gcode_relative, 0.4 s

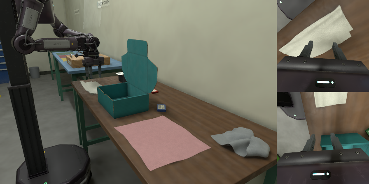R 315 -195 151, 1 0 -100, 100 1 1, 45. L 350 99 97, 0 0 -100, 61 79 0, 58. Base. Camera -10 -1341 446, 46 83 -33, 87 -49 0

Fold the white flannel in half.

T1 G91 G1 X-1.1 Y-3.0 Z0.8
T2 G91 G1 X-0.8 Y-21.0 Z-14.8 A0.0 B0.1 C15.3 S62.4
